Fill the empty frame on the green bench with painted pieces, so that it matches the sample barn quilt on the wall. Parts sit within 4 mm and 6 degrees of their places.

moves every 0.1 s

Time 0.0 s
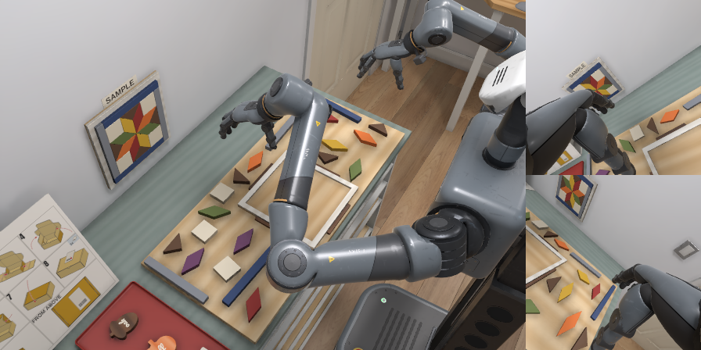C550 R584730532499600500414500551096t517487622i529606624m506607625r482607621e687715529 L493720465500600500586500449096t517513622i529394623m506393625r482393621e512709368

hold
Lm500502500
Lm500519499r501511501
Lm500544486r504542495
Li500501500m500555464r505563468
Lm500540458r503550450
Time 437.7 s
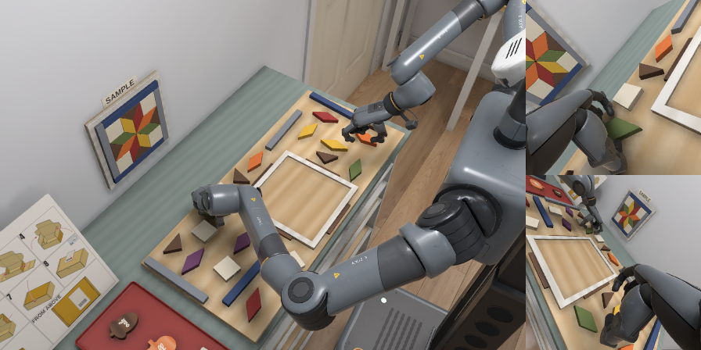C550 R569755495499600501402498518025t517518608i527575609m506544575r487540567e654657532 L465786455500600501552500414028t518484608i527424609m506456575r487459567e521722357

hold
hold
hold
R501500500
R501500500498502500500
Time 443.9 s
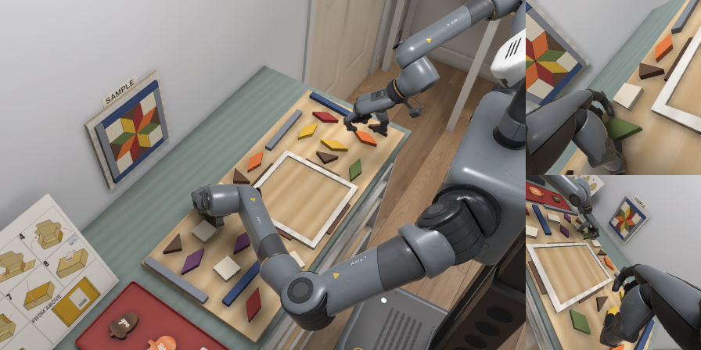C550 R569745495499600502402498518025t517518608i527575609m506544575r487540567e664663533 L465786454500600501552500414028t518484608i527424609m506456575r487459567e521722357

hold
R501500500498502500500
R503502499493506499500
R506505498486513497500
R508506497479520496500
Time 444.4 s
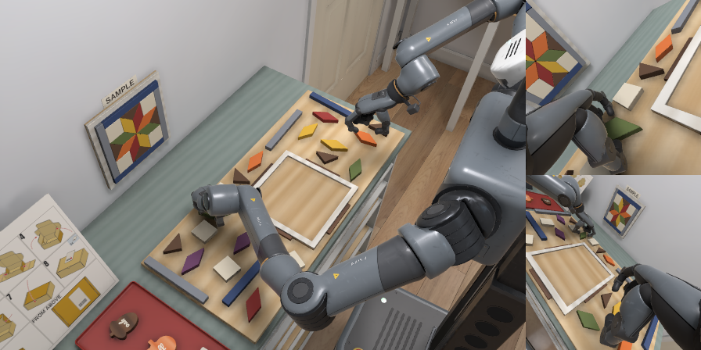C550 R571746494500599487405504531025t517518608i527575609m506544575r487540567e666665533 L465786454500600501552500414028t518484608i527424609m506456575r487459567e521722357

R509506495471526495500
R508504493464532494500
R505502492459538493500e522520500
R501499493454542491500e521525499
R496496493448545490500e524532499
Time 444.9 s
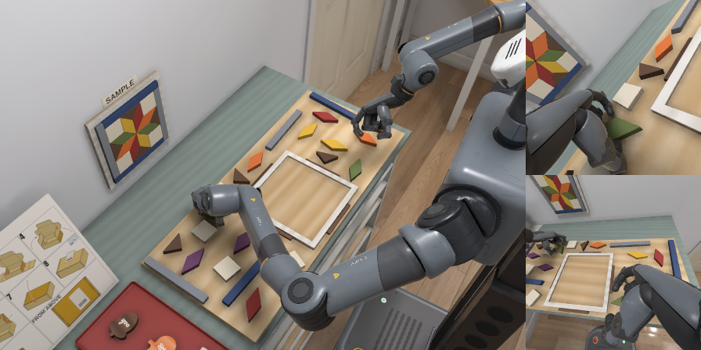C550 R572746488480565427443553563025t517518608i527575609m506544575r487540567e676674532 L465786454500600501552500414028t518484608i527424609m506456575r487459567e521722357

R493497497445546488500e521535497
R489496501444546487500e519535496
R488499505444544485500e517539494
R487503507444540483500e514540494 Le500500500
R488508508445536482500e509537494
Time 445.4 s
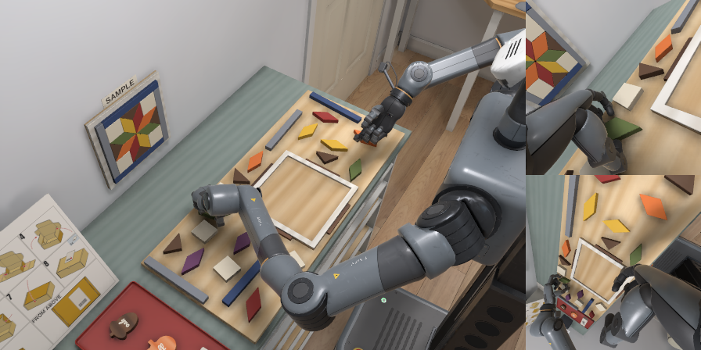C550 R564743490424496435498600497025t517518608i527575609m506544575r487540567e686694530 L465786454500600501552501414028t518484608i527424609m506456575r487459567e521722357

R490512507448531482500
R492516505453526482500
R493517501459521484500
R495517499467516486500e500521495
R497514498475511489500
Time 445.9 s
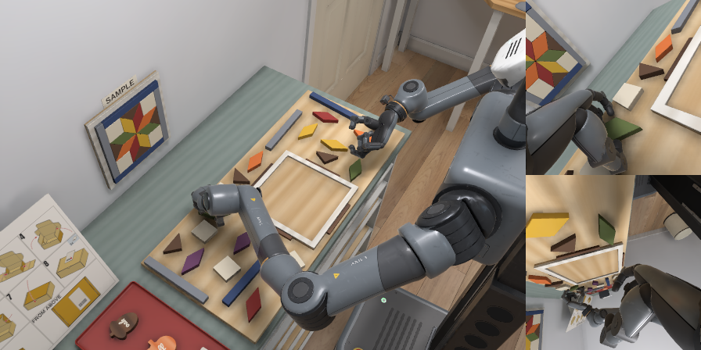C550 R560752493403489480507567426025t517518608i527575609m506544575r487540567e688710527 L465786454500600501552500414028t518484608i527424609m506456575r487459567e521722357

R498510498483507492500
R499505498492503496500
R500501499498501499500
hold
hold
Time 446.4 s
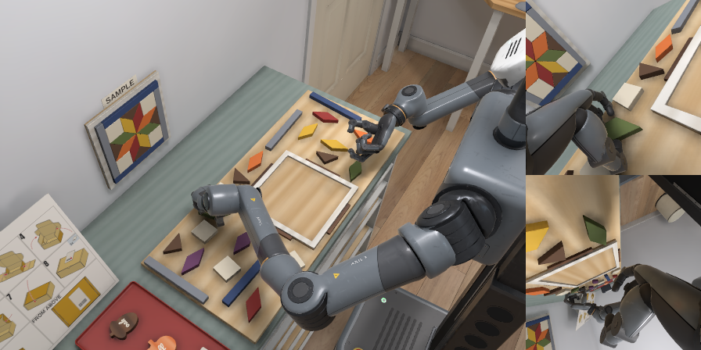C550 R559754493401492486507558419025t517518608i527575609m506544575r487540567e688713526 L465786454500600501552500414028t518484608i527424609m506456575r487459567e521722357

R499499501500500500500
R495498505498503499500
R488495514495508497500
R480490525490515495500e493500505
R473486535485521493500e490501507
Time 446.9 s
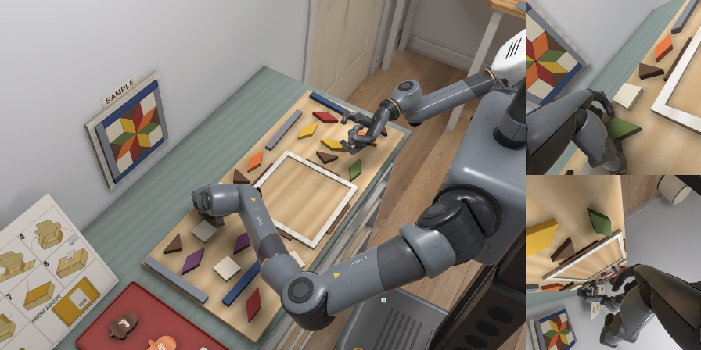C550 R554752499400495498499551414025t517518608i527575609m506544575r487540567e686714527 L465786454500600501552500414028t518484608i527424609m506456575r487459567e521722357

R469485543480526491500e487503508
R468484550474530490500e485503509
R470485553469533488500
R474489551464535486500
R479492546461536486500
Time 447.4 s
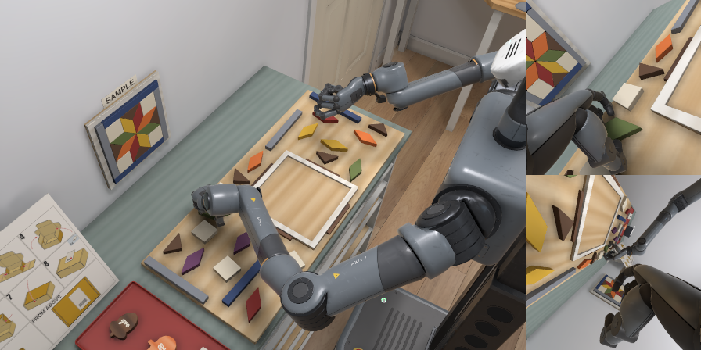C550 R538745530419532549450504414025t517518608i527575609m506544575r487540567e677714533 L465786454500600501552500414028t518484608i527424609m506456575r487459567e521722357

R485495538459535485500e478503509
R491498528458534484500e477499510
R496500515458532483500e477496510
R500500505461530482500
R504500496465526482500
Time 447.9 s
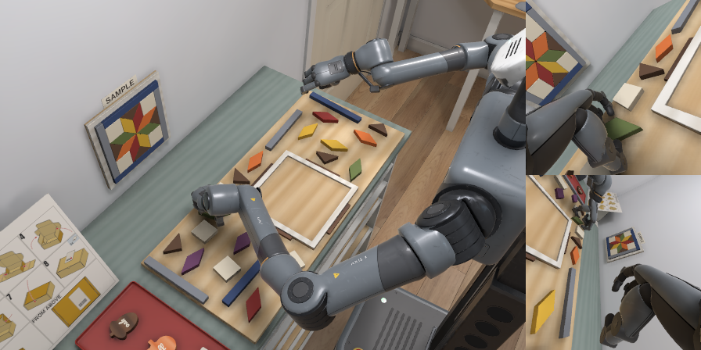C550 R537747539466586537408478467025t517518608i527575609m506544575r487540567e665713538 L465786454500600501552500414028t518484608i527424609m506456575r487459567e521722357

R507499489469523482500
R508497486474519484500e483491507
R508495485480515486500
R508496487486511488500
R506496491490507492500
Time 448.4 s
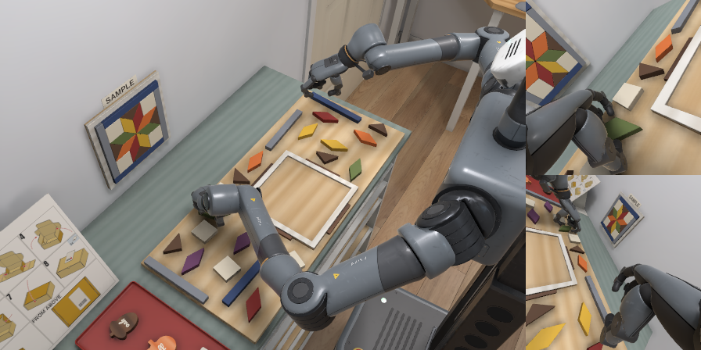C550 R542746531497600505400497501025t517518608i527575609m506544575r487540567e657710541 L465786454500600501552500414028t518484608i527424609m506456575r487459567e521722357

R504498495495504495500
hold
hold
R498506501500503500500t500499500i500501500
R497513502499506500500t500498500i500502499
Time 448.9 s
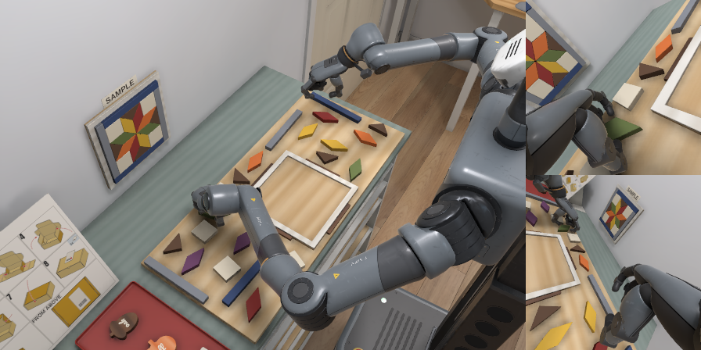C550 R542747530500600502400500507026t517517608i527576609m506544575r487540567e655710542 L465786454500600501552500414028t518484608i527424609m506456575r487459567e521722357

R496522504499510500500 L501500501
R494530505499514500500i500501500
R493536505499517500500
R492540506500518500500
R492542506500519500500
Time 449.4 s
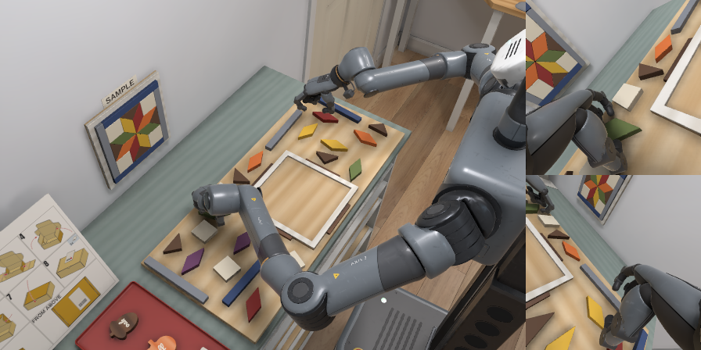C550 R539765533501600500406501534028t517516608i527577609m506544575r487540567e652721539 L465786455500600501552500414028t518484608i527424609m506456575r487459567e521722357

R492541506499519500500
R493535505499516500500
R495527505500512499500
R497517503500508500500
R498510501500505500500
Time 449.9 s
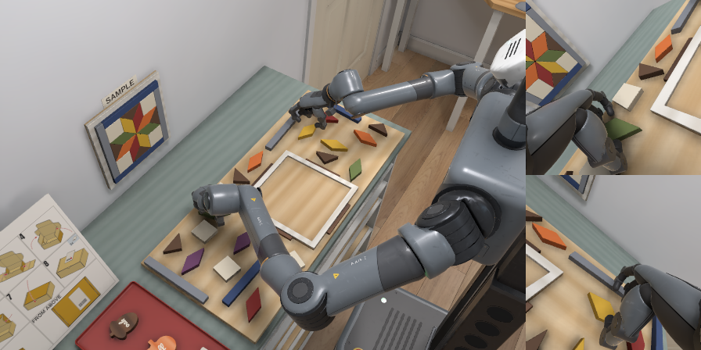C550 R536779535502600498416502555028t517516608i527577609m506544575r487540567e647732534 L465786455500600501552500414028t518484608i527424609m506456575r487459567e521722357

L500499500
hold
hold
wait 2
R502509501502499501500
R503517502503498502500
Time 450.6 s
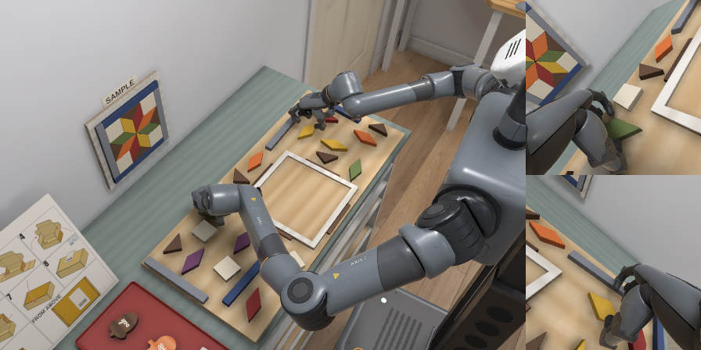C550 R536782535501600499417501556028t517516608i527577609m506544575r487540567e647734533 L465786455500600501552500414028t518484608i527424609m506456575r487459567e521722357

R503518501
R501513501e502501499
R500511500
R500509500
R500508500
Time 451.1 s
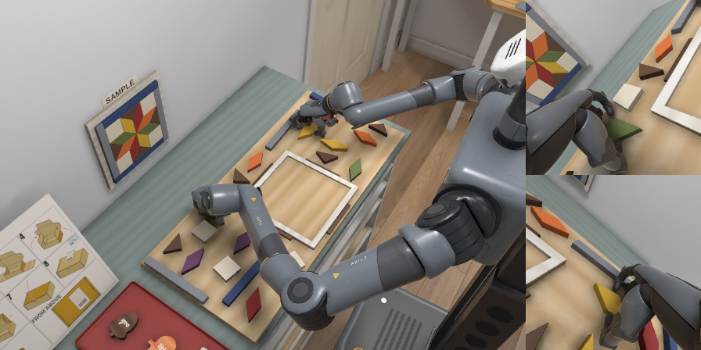C550 R536789536500600501416500555028t517516608i527577609m506544575r487540567e648735532 L465786455500600501552500414028t518484608i527424609m506456575r487459567e521722357

R500505500
R501503500
hold
hold
hold
L500500500
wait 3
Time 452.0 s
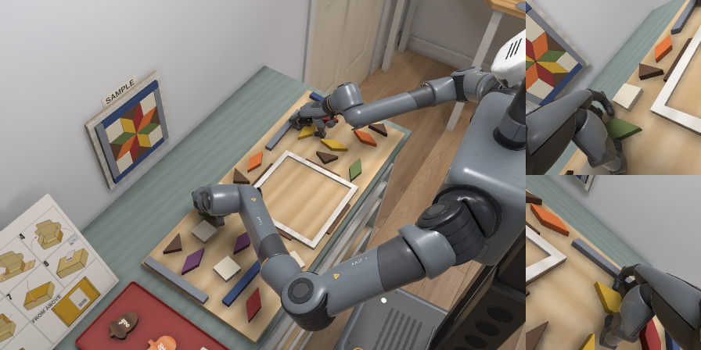C550 R536790536500600501416499555028t517516608i527577609m506544575r487540567e648736531 L465786455500600501552501414028t518484608i527424609m506456575r487459567e521722357

R500497499
R501491499t500503500i500497500
R500491499t500505500i500495500
Ri500495500
Rt500504500i500495500
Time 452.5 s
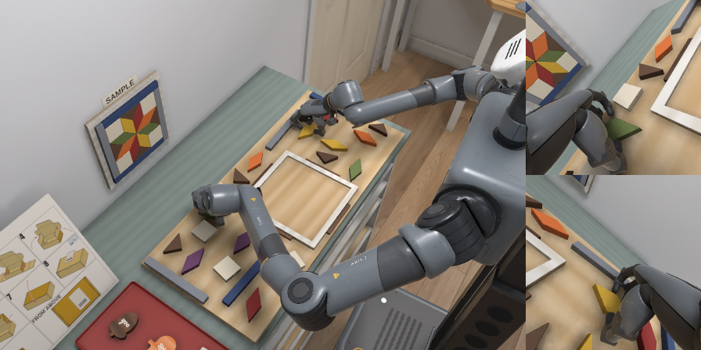C550 R537787535500600501416500555021t518520608i526572609m506544575r487540567e648735532 L465786455500600501552500414028t518484608i527424609m506456575r487459567e521722357

Ri500495500
Rt500502500i500495500
Rt500498500i500499500
Rt500501500i500498499m500500499r500500499
Rt500502499i500497498m500500497r500500497
R500497500t500504499i500496499
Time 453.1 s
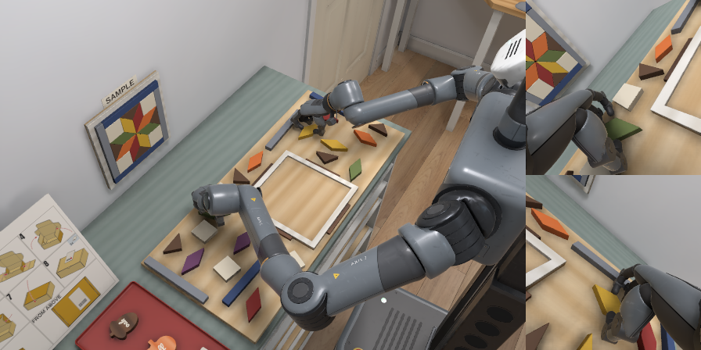C550 R537787535500600501416500555018t517522608i526568608m506544573r487540565e648735532 L465786455500600501552500414028t518484608i527424609m506456575r487459567e521722357

R500494500t500504499i500496499m500500497r500500497
R500490500m500500497r500500497
R500486499500499500500t501505499i500494498m500500497r500500497
R498481495500495500500m500500497r500500497
R496478489500489500500t501506498i500493498m500500497
